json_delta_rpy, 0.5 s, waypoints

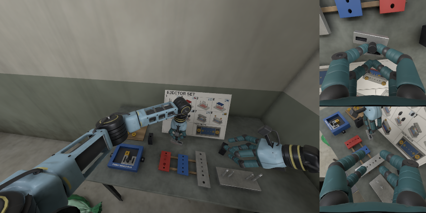R 416 -184 251, 38 65 -66, 86 -52 -1, 26, tips 19 -21 131, 19 21 131, -19 21 131, -19 -21 131. L 540 23 96, 1 0 -100, 2 100 0, 9, tips 19 12 130, 19 -13 130, -19 -5 130, -19 5 130. Base. Camera 138 21 623, 75 21 -62, 26 -97 0

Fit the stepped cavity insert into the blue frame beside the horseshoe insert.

{"right": {"position": {"x": -0.3, "y": 0.0, "z": 0.1}, "rotation": {"roll": -0.1, "pitch": 0.0, "yaw": 0.0}, "grip": 0.24, "thumb": {"thumb_x": 0.0, "thumb_y": -0.8, "thumb_z": -0.2}, "index": {"index_x": 0.0, "index_y": 1.1, "index_z": 0.2}, "middle": {"middle_x": 0.0, "middle_y": 1.1, "middle_z": 0.2}, "ring": {"ring_x": 0.0, "ring_y": -1.1, "ring_z": 0.2}}, "left": {"position": {"x": -46.4, "y": 21.6, "z": 56.6}, "rotation": {"roll": 0.2, "pitch": 0.4, "yaw": -0.7}, "grip": 0.00, "thumb": {"thumb_x": -0.2, "thumb_y": -28.9, "thumb_z": -18.3}, "index": {"index_x": 0.0, "index_y": 42.3, "index_z": -33.8}, "middle": {"middle_x": 0.0, "middle_y": 39.2, "middle_z": -35.5}, "ring": {"ring_x": 0.0, "ring_y": -38.1, "ring_z": -35.3}}}
